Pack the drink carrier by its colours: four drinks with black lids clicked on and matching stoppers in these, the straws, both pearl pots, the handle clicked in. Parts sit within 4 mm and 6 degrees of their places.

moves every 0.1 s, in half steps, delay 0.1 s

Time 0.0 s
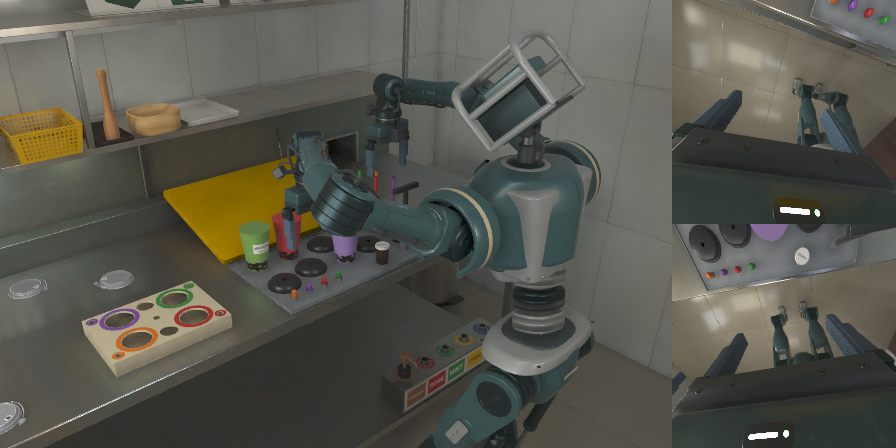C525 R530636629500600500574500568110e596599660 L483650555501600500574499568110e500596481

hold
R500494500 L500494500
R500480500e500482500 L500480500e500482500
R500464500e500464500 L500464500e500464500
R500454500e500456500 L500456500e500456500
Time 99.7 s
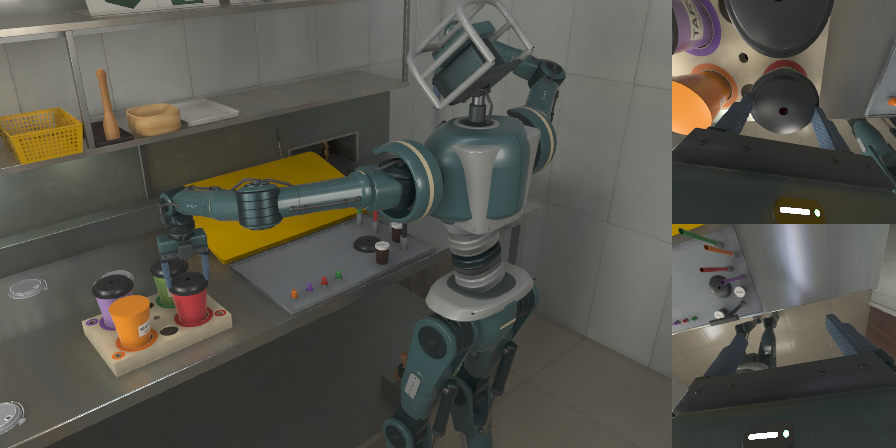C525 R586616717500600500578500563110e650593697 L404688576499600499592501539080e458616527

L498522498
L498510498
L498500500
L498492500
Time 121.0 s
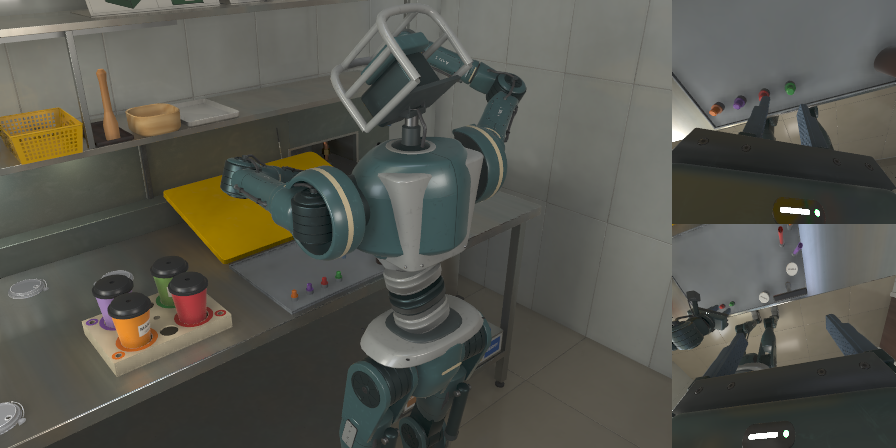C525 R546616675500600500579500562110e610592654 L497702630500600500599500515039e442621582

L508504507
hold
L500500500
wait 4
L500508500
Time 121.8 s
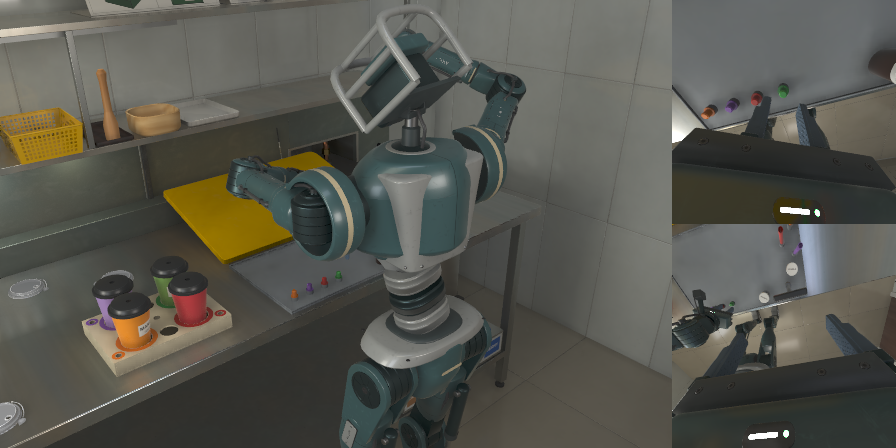C525 R546616675500600500579500562110e610592654 L498703631500600500599500515036e445622584

L500518500
L498534500
L498546500
L500546500
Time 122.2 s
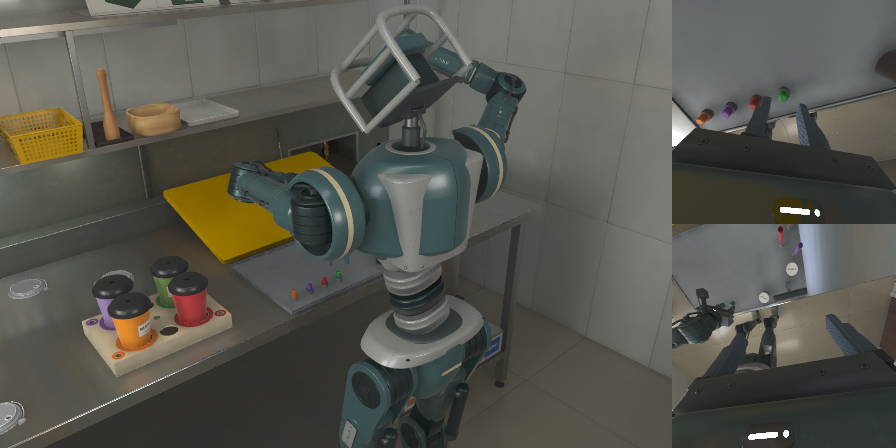C525 R546616675500600500579500562110e610592654 L498709631500600500599500515036e445625584

L500540500500500500494
L498528500
L498518500500500500494
L500508500
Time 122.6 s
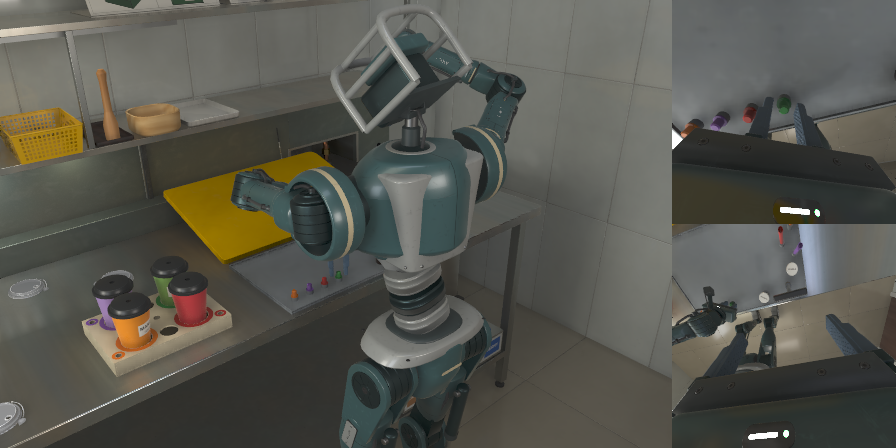C525 R546616675500600500579500562110e610592654 L498717631500600500599500515026e447631584

L500502500500500500494
hold
L500500500500500500494
hold
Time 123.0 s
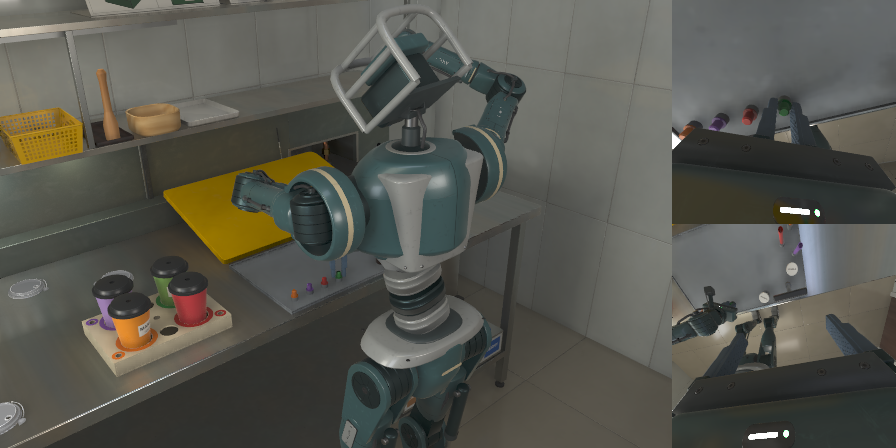C525 R546616675500600500579500562110e610592654 L498717631500600500599500515015e447631584

L500500500502500500496
hold
L500500500500500500496
L500500500498500500504
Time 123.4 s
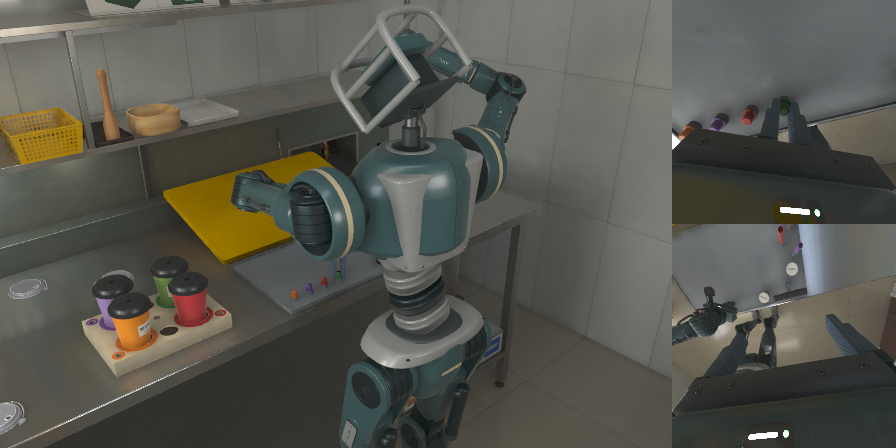C525 R546616675500600500579500562110e610592654 L498717631500600501599500515013e447631584

hold
hold
L500492500
L500480500
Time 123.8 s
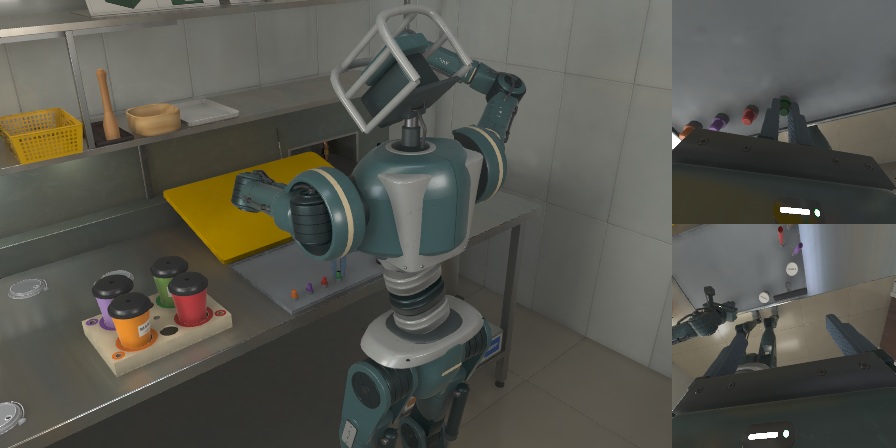C525 R546616675500600500579500562110e610592654 L498717631500600500599500515013e447631584

L496468500
L488458497e484468495
L471452490e469464484
L451448484e456462473
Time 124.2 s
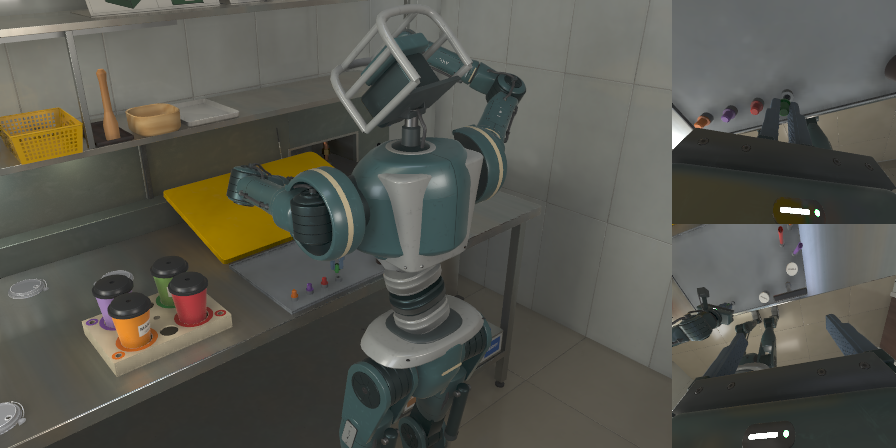C525 R546616675500600500579500562110e610592654 L496709630500600500599500515013e445627583

L431450479500500498500e445462460
L418452474
L412456471
L408462471
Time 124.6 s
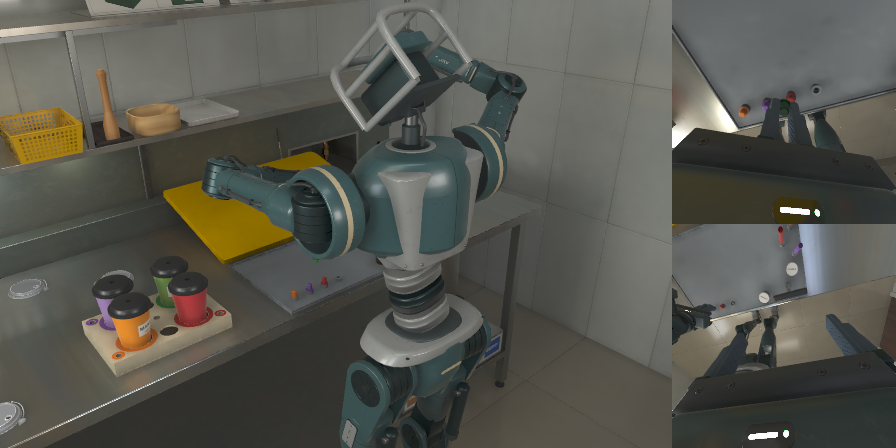C525 R546616675500600500579500562110e611592654 L480698625501600500599499515013e433619574

L406464471
L406468471e458474439
L406470471
L406470471
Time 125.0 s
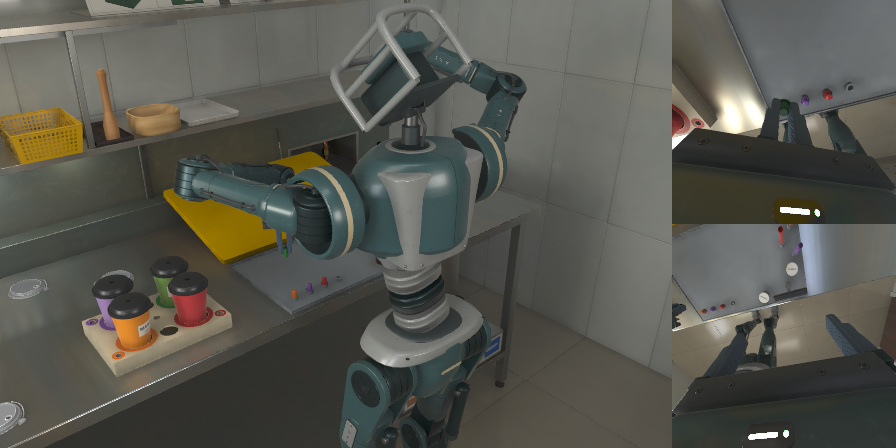C525 R546616675500600500579500562110e611592654 L459691619500600500599500515013e421613560

L404472471
L404474471
L404476471e480490440
L404478471e486486447
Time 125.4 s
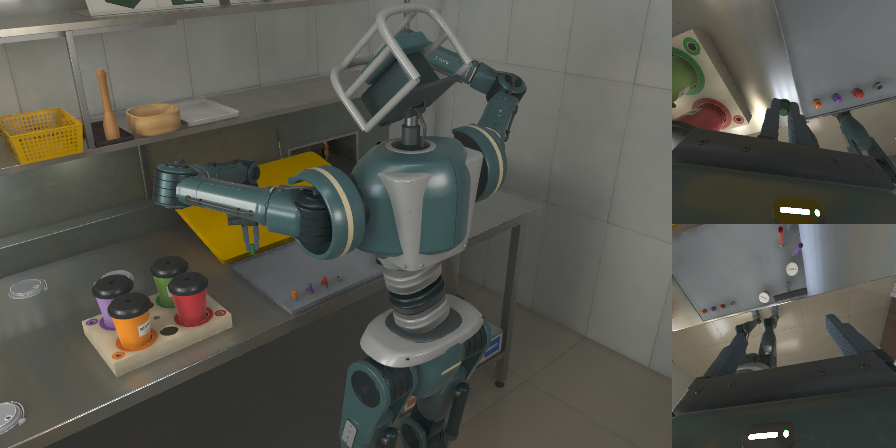C525 R546616675500600500579500562110e611592654 L437685613500600500599500515013e414611545

L404478471
L406478471
L402478471
L404480471
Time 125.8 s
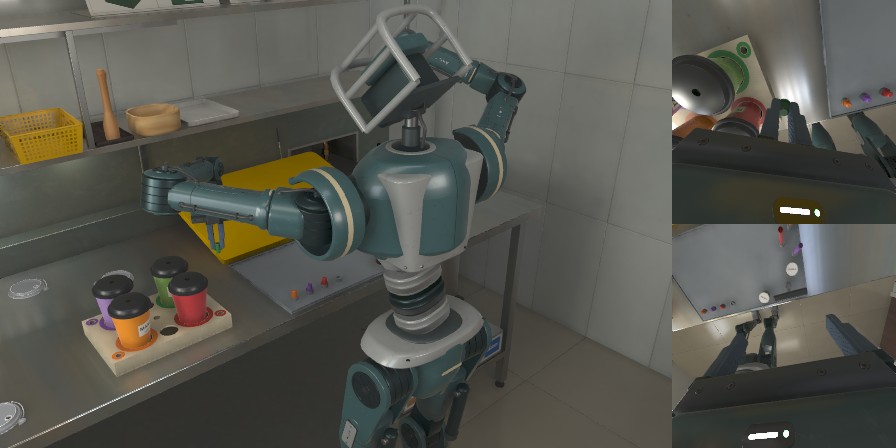C525 R546616675500600500579500562110e610592654 L416680606500600500599500515013e411609533

L406484471
L410486473e499494480
L424488476
L439490482
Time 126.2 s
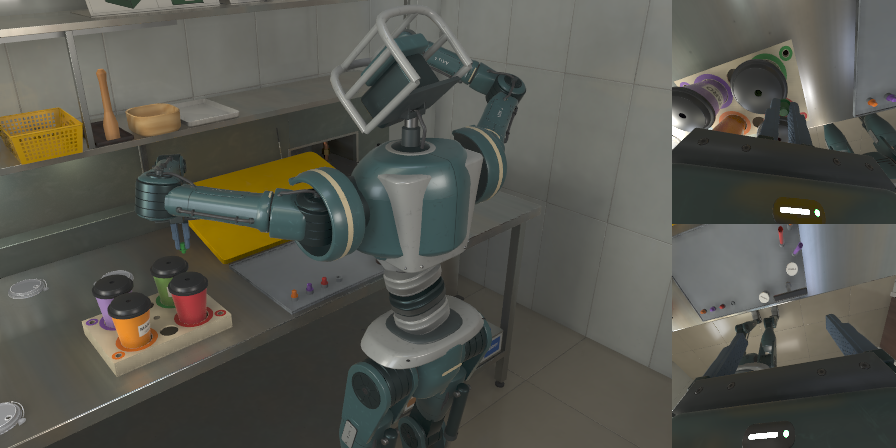C525 R546616675500600500579500562110e610593654 L395676600500600500599500515013e410609527

L459496487
L475498492
hold
L498500500
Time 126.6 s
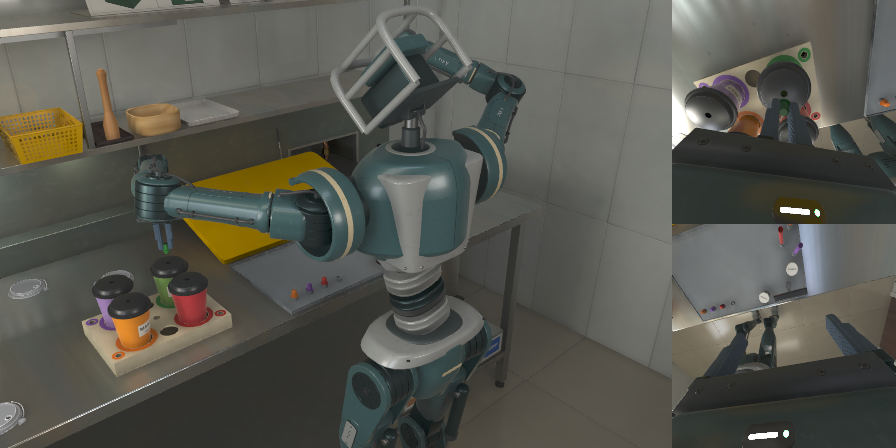C525 R546616675500600500579500562110e610593654 L387675597500600499599500515013e410610526

hold
hold
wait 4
L500508500
L500516502
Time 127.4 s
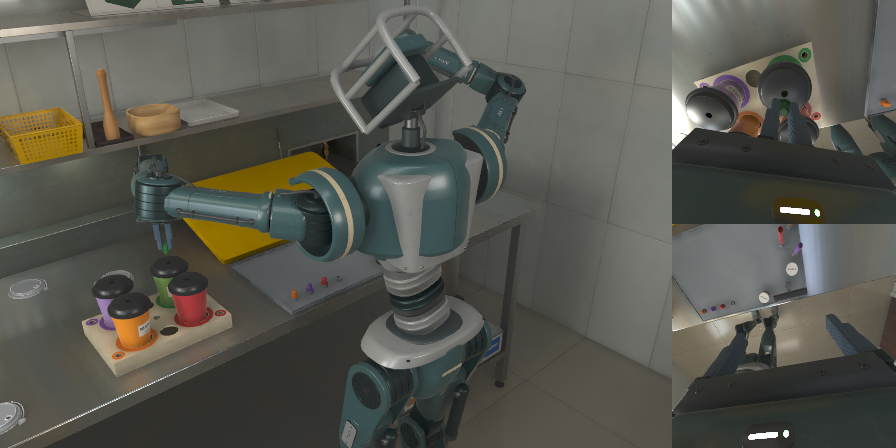C525 R546616675500600500579500562110e610593654 L387675597500600499599500515013e410610526

L500524502
L502528502500502502500
L502526500
L500520500
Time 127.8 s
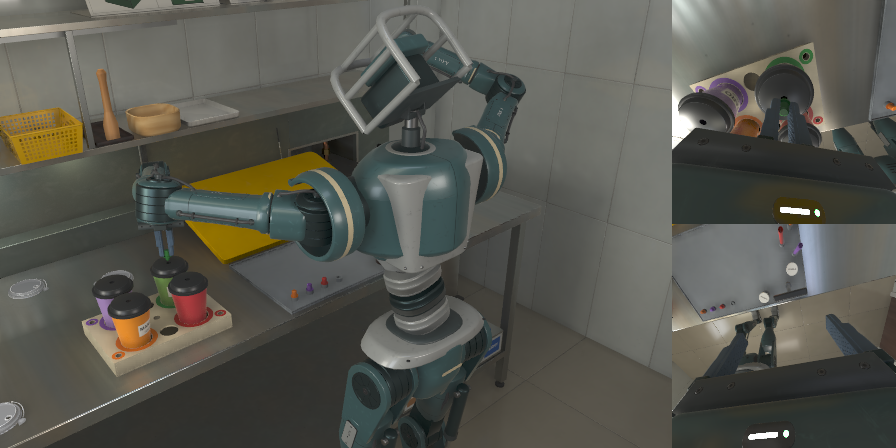C525 R546616675500600500579500562110e610593654 L387681598499600499599501514013e410612527

L498518500
L500518500
L500522500
L500526498
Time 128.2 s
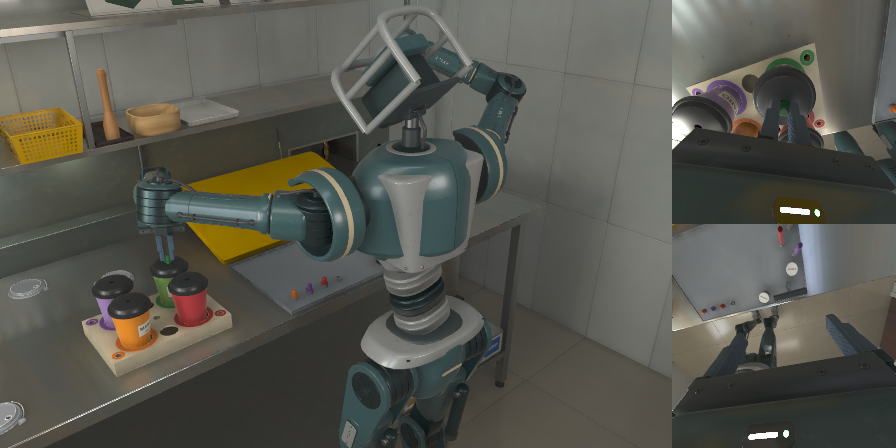C525 R546616675500600500579500562110e610593654 L387684598499600500599501514013e410613527

L500530498
L500534498
L498536498
L498538498
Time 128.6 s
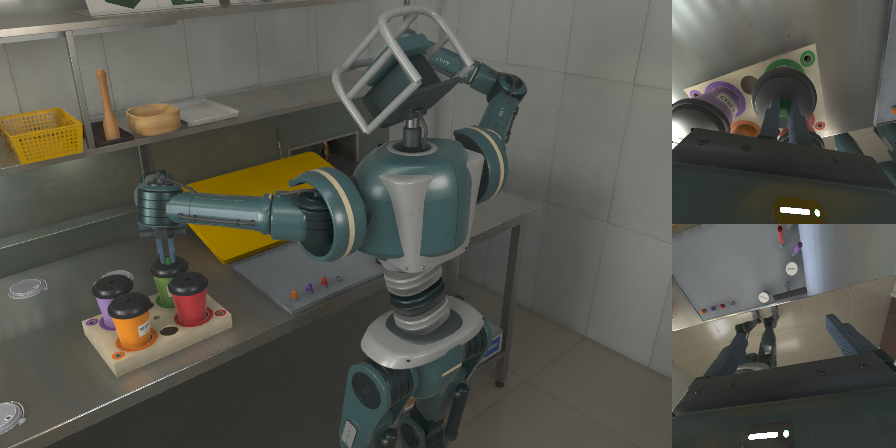C525 R546616675500600500579500562110e610593654 L387685598499600500599501514013e410614527

hold
hold
L500532498e500504504
L500524498e500502502
L500512498e500498502
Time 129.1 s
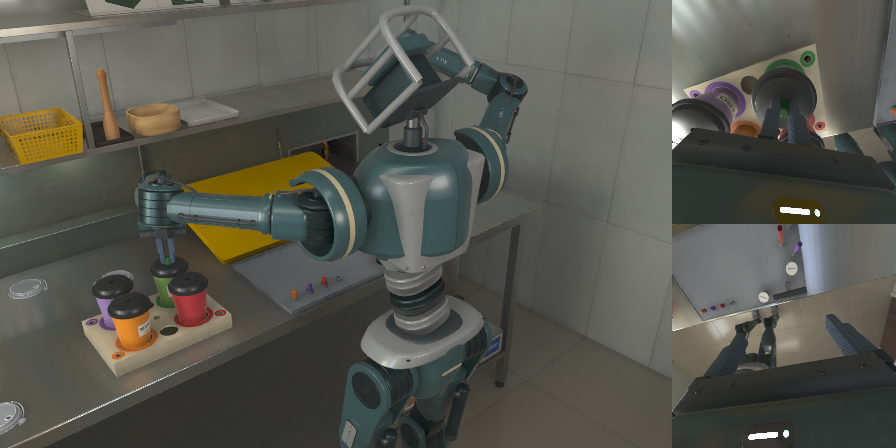C525 R546616675500600500579500562110e610592654 L387685598499600500599501514013e410614528

L500500498
L500492498
L500486498
hold
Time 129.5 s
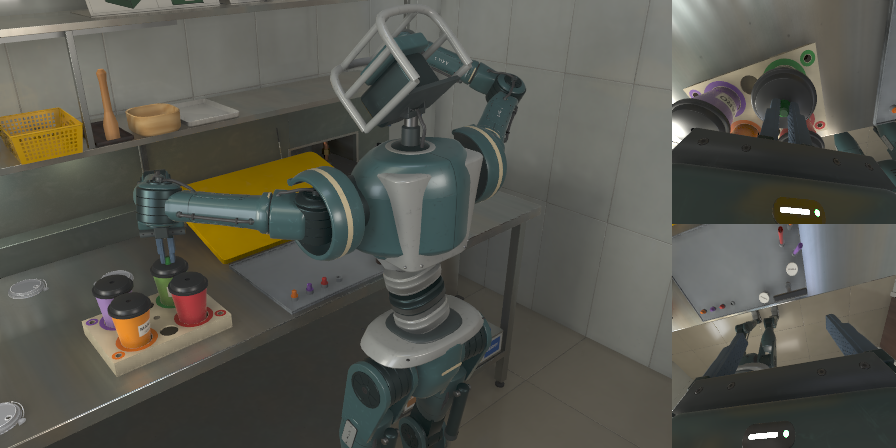C525 R545616675500600500579500562110e610592654 L387685598499600499599501514013e410613527

hold
hold
hold
L502500500
L502506502
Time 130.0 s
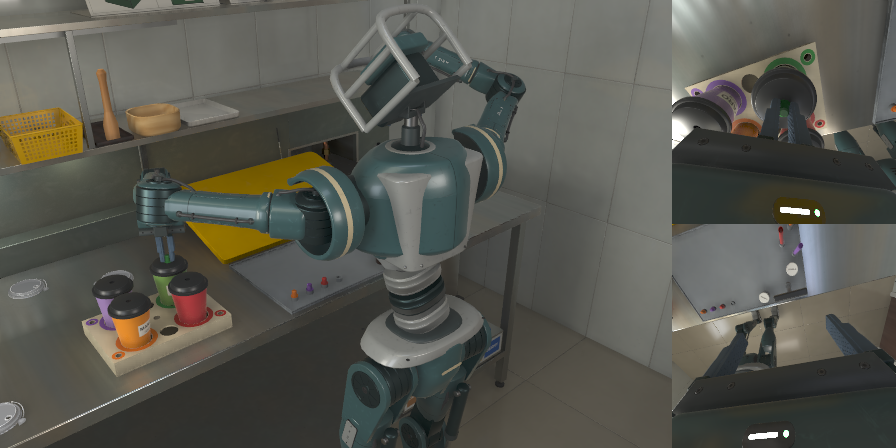C525 R545616675500600500579500562110e610592654 L387684598499600499599501514013e410613527

L502510502
L500508500502500500513
L500508500
hold
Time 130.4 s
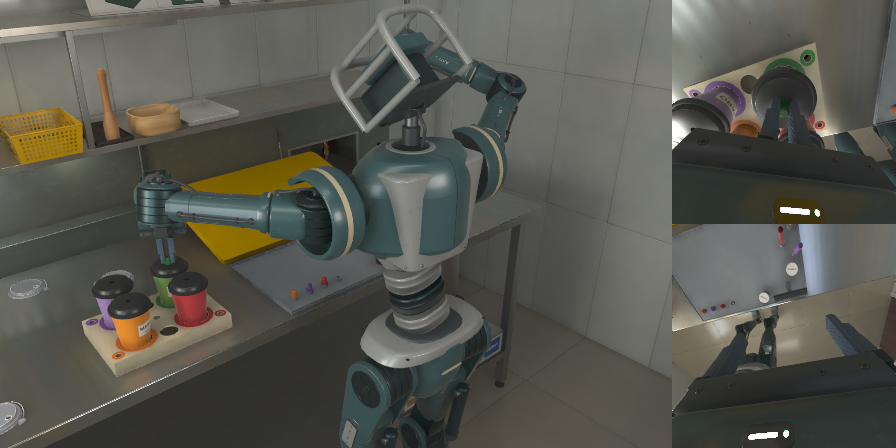C525 R546616675500600500579500562110e610592654 L387685598499600500599501514016e410613527

hold
L502506498
L502498498
L502488498
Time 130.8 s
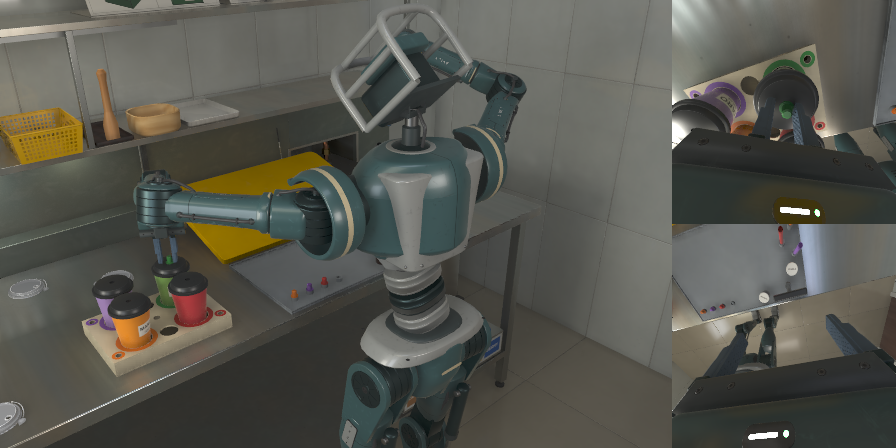C525 R546616675500600500579500562110e610592654 L387685598499600500599501514026e410613527

L504472500
L508460501
L522462502
L540474507498498500510
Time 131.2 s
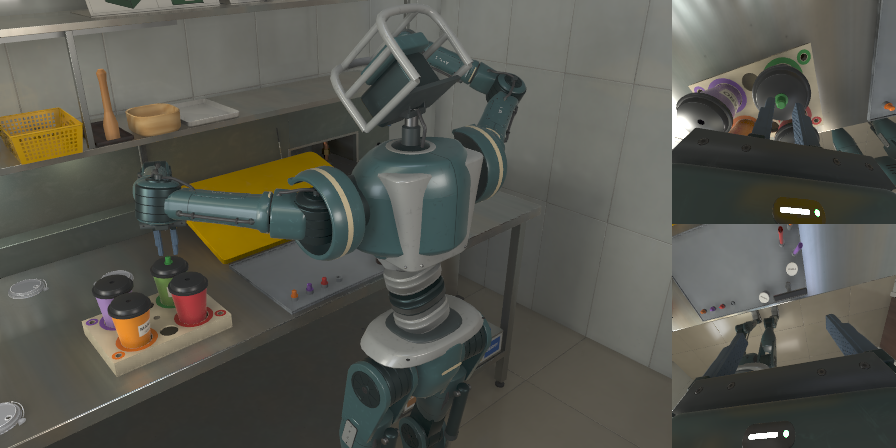C525 R546616675500600500579500562110e610592654 L389679598499600500599501514026e410611526

L563490513498496500500e502488502
L585504516500496500500e502488504
L597516517500496498500e501496508
L601524517500496498500e502502522
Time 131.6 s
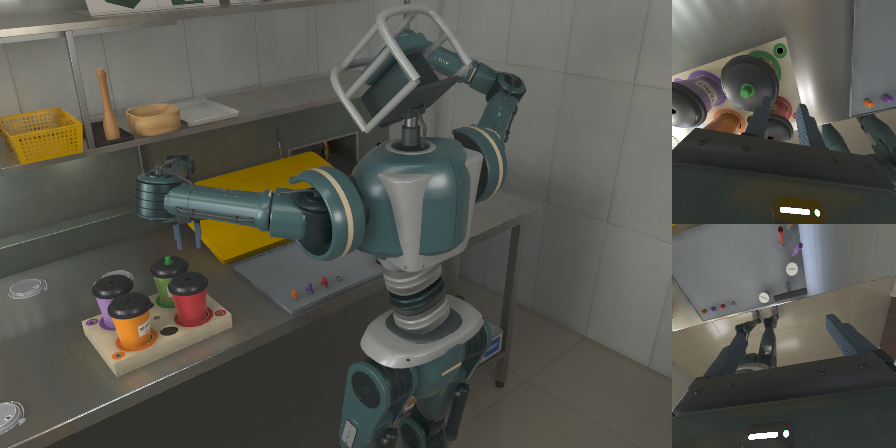C525 R546616675500600500579500562110e610592654 L404677601499600500599501517036e410609526

L599532517500496500500e504504530
L599534519500496500500
L599536519500496498500
L597538517500494498500
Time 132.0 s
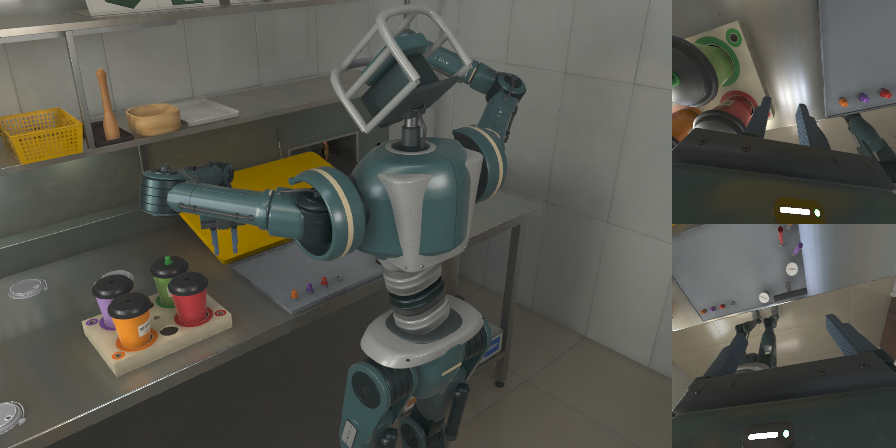C525 R546616675500600500579500562110e610592654 L427684605499600500598501520036e411609532

L597540517
L599540519500496500500e518510561
L599538519500496500500
L595538519500496500500
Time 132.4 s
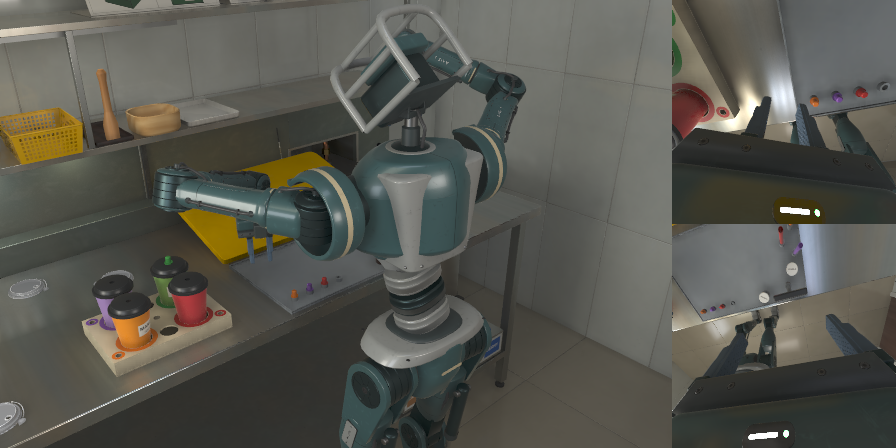C525 R546616675500600500579500562110e610592654 L449693609499600500597501523036e414613544

L593540517500496500500
L589536517500496498500
L577528514500496498500e534516557
L563522513
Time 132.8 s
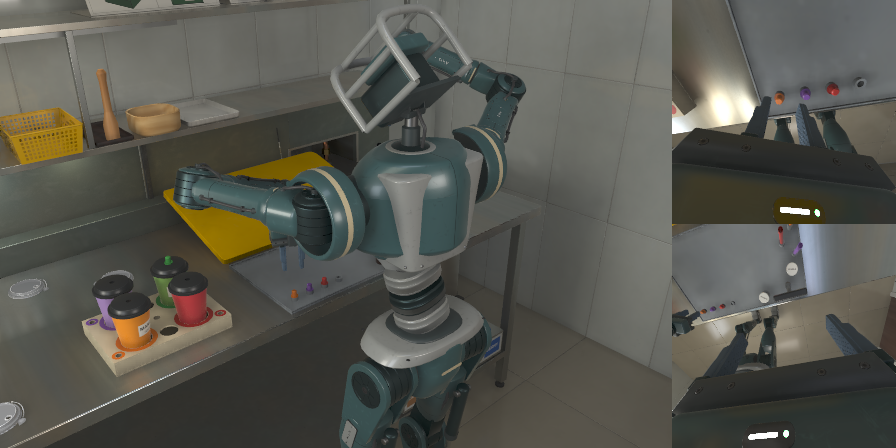C525 R546616675500600500579500562110e610592654 L469701613500600499597500526036e420618559

L541512509500498500500
L526506504
L510502501
hold
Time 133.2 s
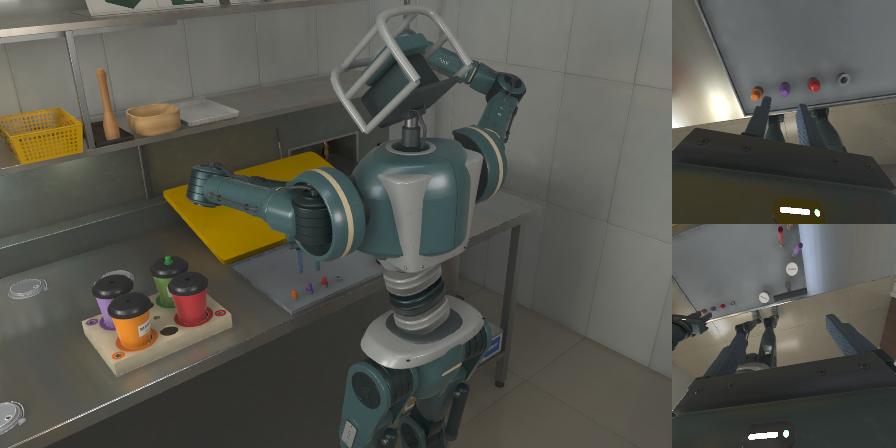C525 R546616675500600500579500562110e610593654 L478703614500600499596500527036e426620566

L500500500
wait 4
L500508502
L498518502
L498534502
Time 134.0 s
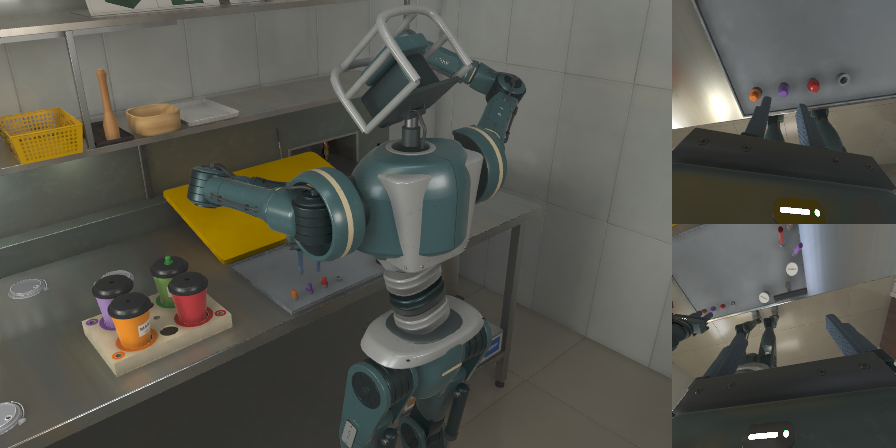C525 R546616675500600500579500562110e610593654 L478705614500600499596500527036e426620567

L498546502502498500500
L500546502
L500540502500500500494
L500528502
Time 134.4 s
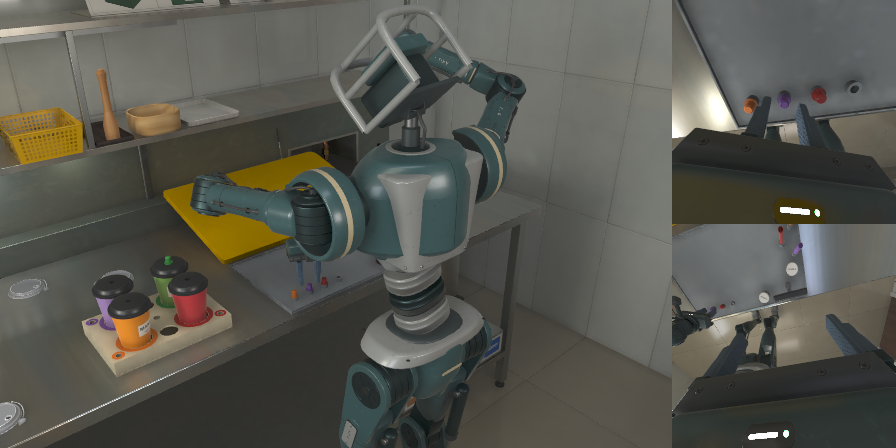C525 R546616675500600500579500562110e610593654 L478714615500600500596500528036e427626567

L500518500500500500494
L498508500
L500502500500500500494
hold
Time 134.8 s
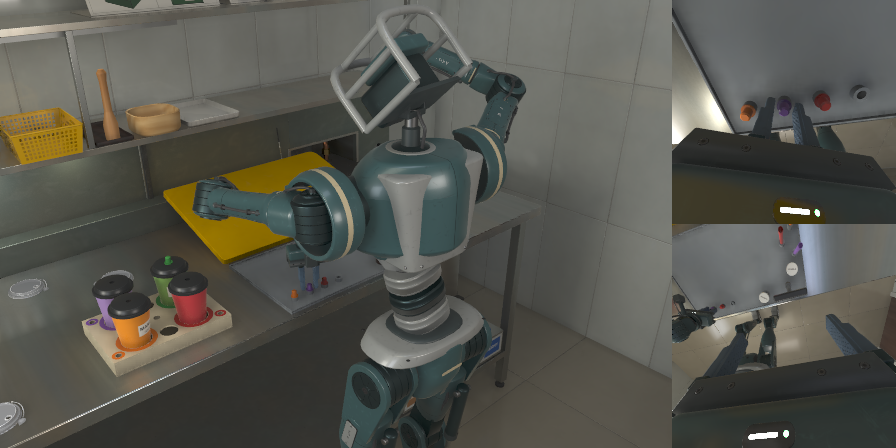C525 R546616675500600500579500562110e610593654 L478717615500600500596500528021e428629568

L500500500500500500494
hold
L500500500500500500495
hold
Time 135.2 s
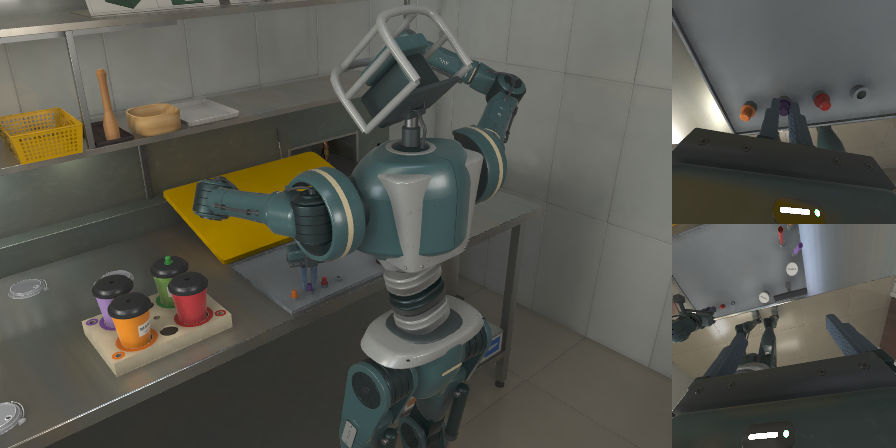C525 R546616675500600500579500562110e610593654 L478717615500600500596500528013e428629568

hold
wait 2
L500492500
L500482500
L496470498
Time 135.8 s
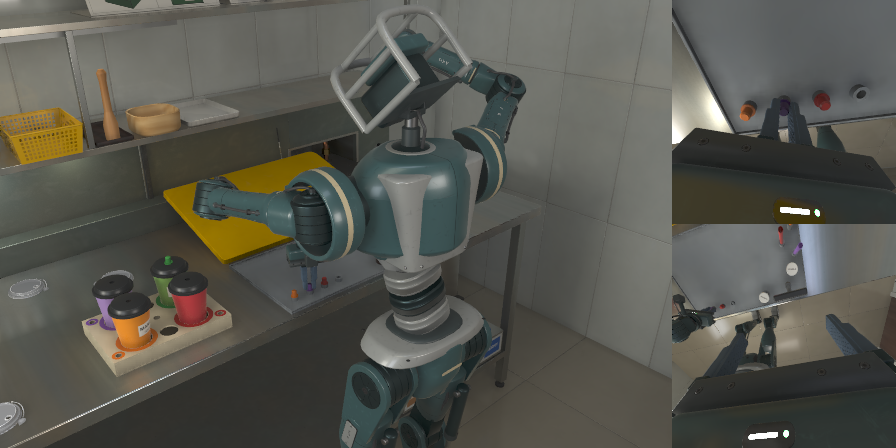C525 R546616675500600500579500562110e610593654 L478717615500600500596500528013e428629568

L490460495e489466491
L475452490e480460478
L455446485
L437446479
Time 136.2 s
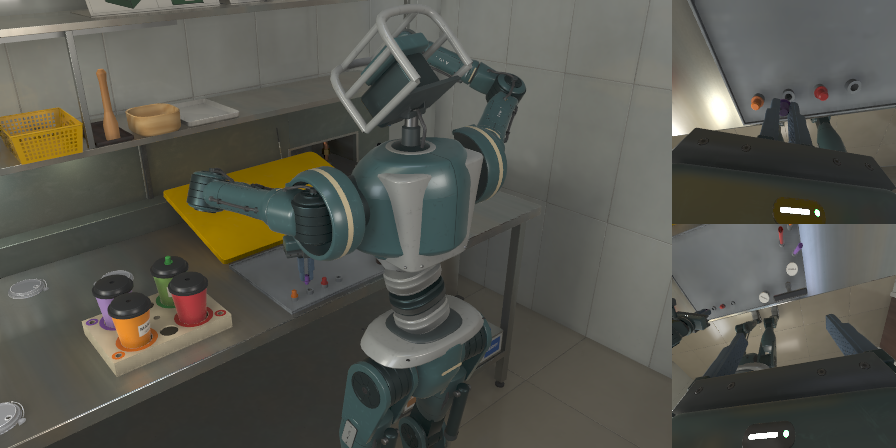C525 R546616675500600500579500562110e610592654 L475708614500600500596500528013e425622565

L424446474500500500500
L414446472
L412452470
L410456467e473472424
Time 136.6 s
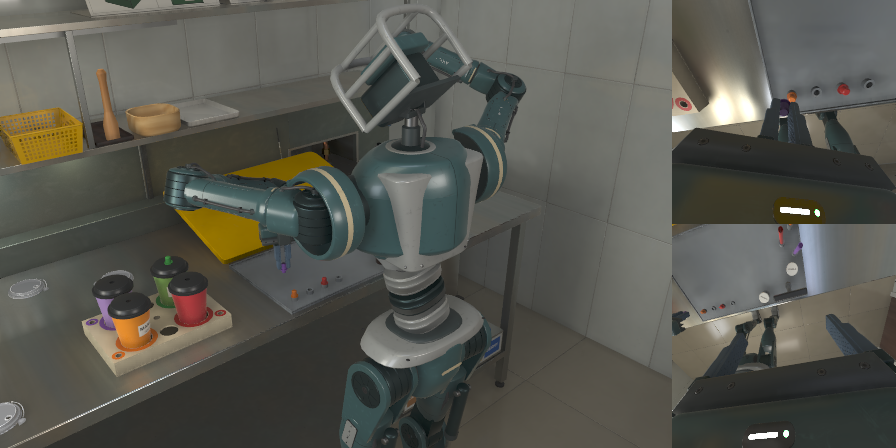C525 R546616675500600500579500562110e610592654 L458696608500600500596500528013e416615551

L410458469e479474426
L410462469e485480431
L408464469
L406466467
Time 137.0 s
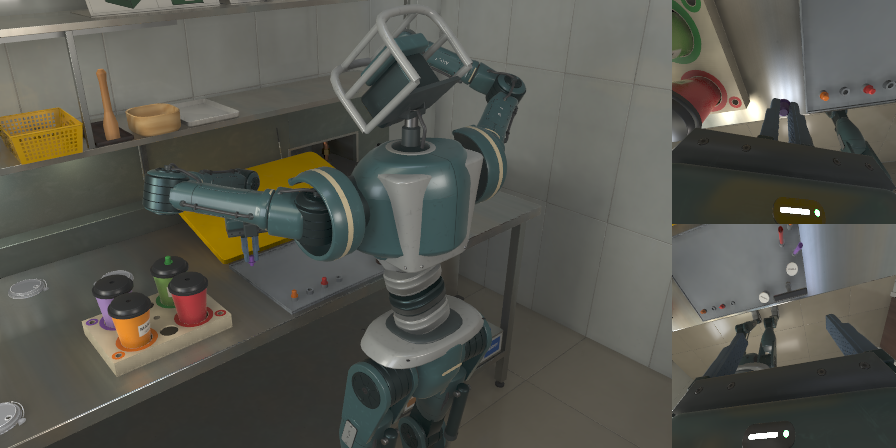C525 R546616675500600500579500562110e610593654 L438687601500600500596500528013e411610534

L406468467
L406470469500502500500
L404472469e499496456
L404476469e500496466
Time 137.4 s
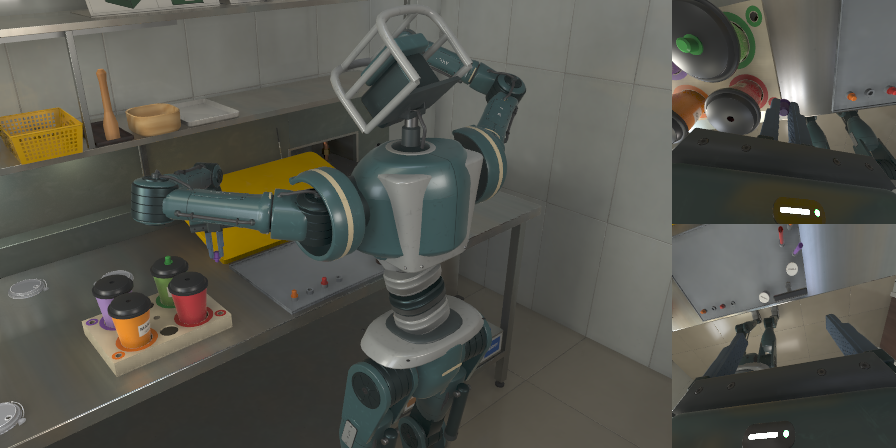C525 R546616675500600500579500562110e610593654 L417679594500600500596500527013e410609520

L404478467e502494470
L402480467
L402484469
L402490467
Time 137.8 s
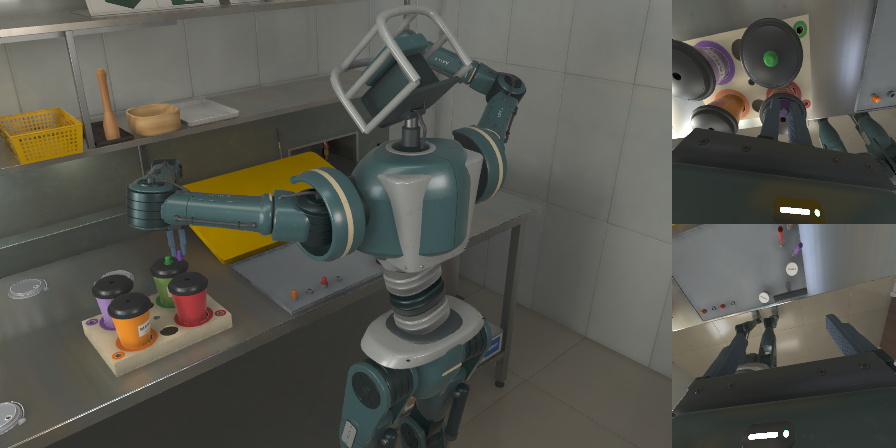C525 R546616675500600500579500562110e610593654 L395674587500600500596500527013e410608513

L402492467
L404498469
L408504471e498502522
L422508474
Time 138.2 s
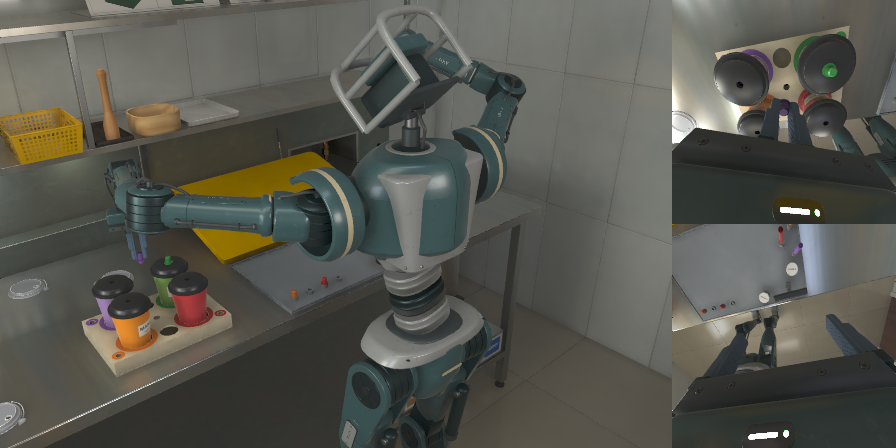C525 R546616675500600500579500562110e610593654 L373672580500600500596500527013e410610514

L439508480
L461508487
L476506494
L488502499
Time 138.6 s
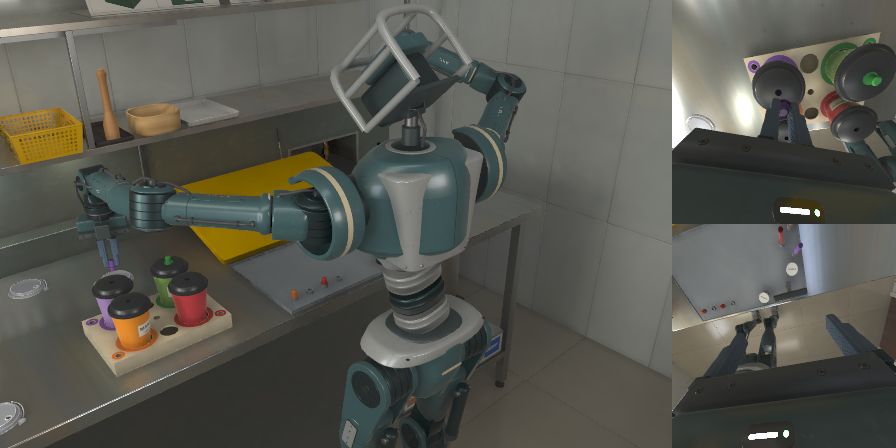C525 R546616675500600500579500562110e610592654 L360674575500600499596500527013e410611519

hold
hold
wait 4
L500508498
L500518498
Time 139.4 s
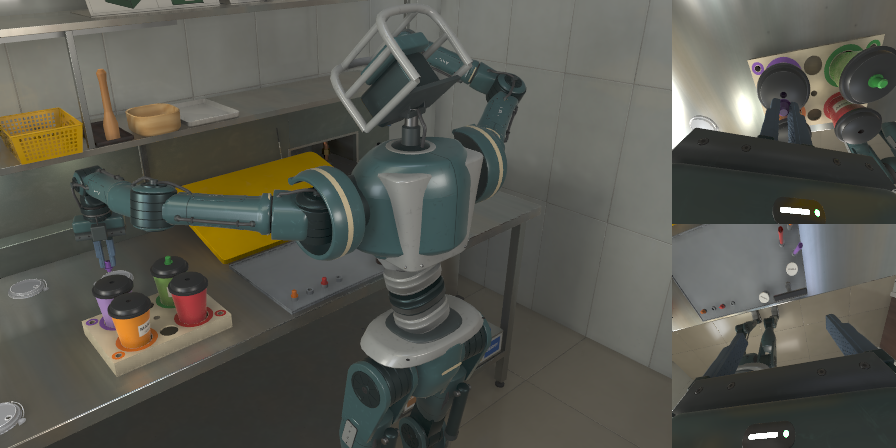C525 R546616675500600500579500562110e610592654 L358674575500600499596500527013e409612520

L500526498
L500530500
L500526500
L500520500
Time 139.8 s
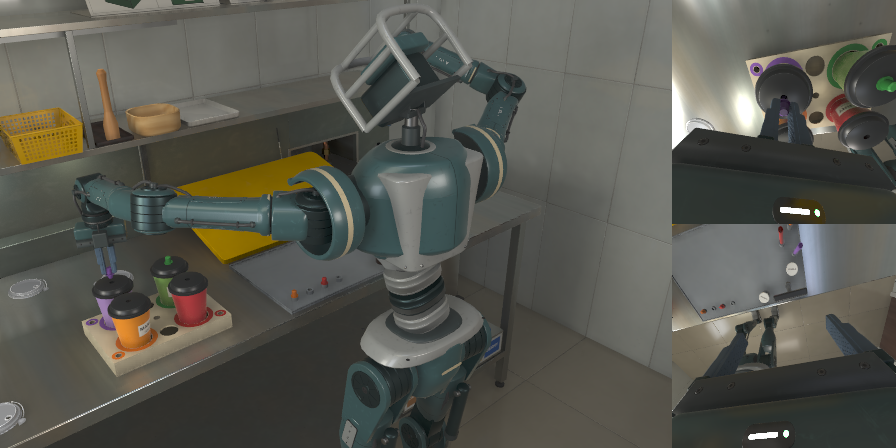C525 R546616675500600500579500562110e610592654 L358680574500600499596500527013e409614520

L500518500
L500518500
L500518500
L500522498
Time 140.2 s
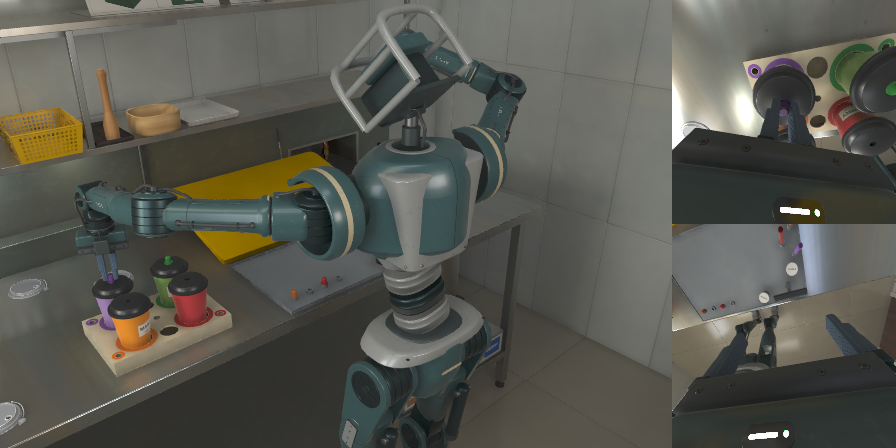C525 R546616675500600500579500562110e610592654 L358684574500600499596500527013e409615520

L498526498
L498530498498500500500
L498536498
L498536498
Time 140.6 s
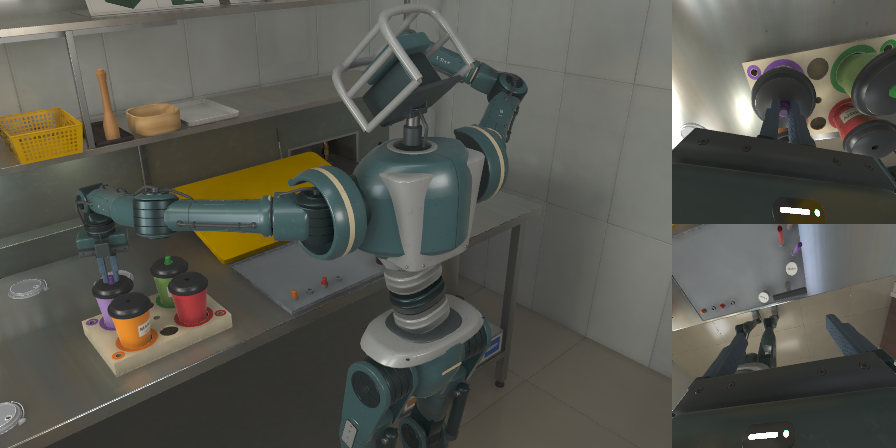C525 R546616675500600500579500562110e610592654 L358685574499600500596501527014e409616521

L498538498
hold
L498532496
Re498500500 L498524496e500498500
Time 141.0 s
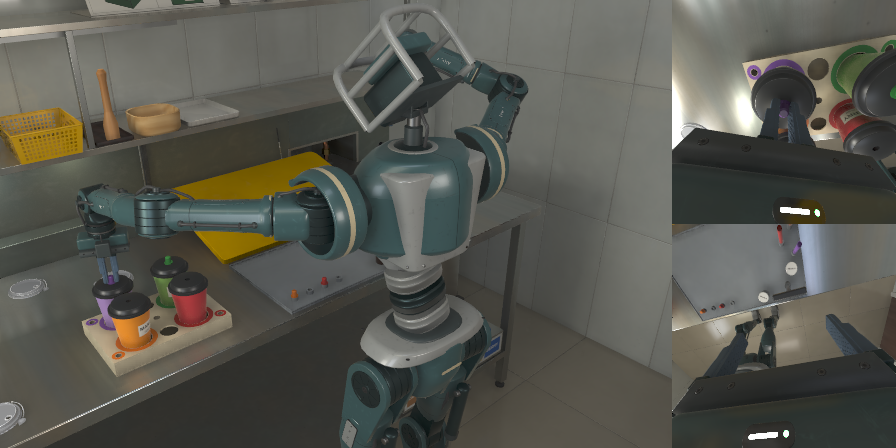C525 R547616675500600500579500562110e610592654 L358685574499600500596501527013e409617521

L498512498
L500500498
L500492498
L500486498
